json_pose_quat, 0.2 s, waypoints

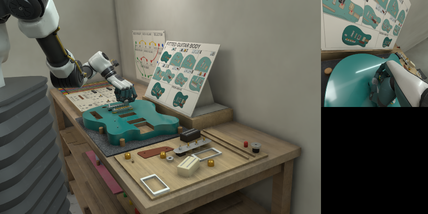R 523 -305 909, 1 0 -100, -36 -93 0, 8, tips 15 30 107, 18 63 109, 6 45 63, -10 43 56, -22 41 51. Base. Camera -728 -536 1272, 95 6 -30, 4 -100 -7
{"arm": {"position": [0.523, -0.305, 0.909], "rotation": [0.001, 0.983, -0.183, 0.005], "gripper": 0.008, "thumb": [0.015, 0.030, 0.107], "index": [0.018, 0.063, 0.109], "middle": [0.006, 0.045, 0.063], "ring": [-0.010, 0.043, 0.056], "little": [-0.022, 0.041, 0.051]}, "base": [0.000, 0.000, 0.000]}

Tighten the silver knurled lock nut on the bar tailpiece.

{"arm": {"rotation": [0.001, 0.983, -0.186, 0.004], "gripper": 0.015, "thumb": [0.015, 0.025, 0.107], "index": [0.018, 0.068, 0.109], "middle": [0.007, 0.044, 0.063], "ring": [-0.010, 0.043, 0.055], "little": [-0.021, 0.041, 0.052]}}
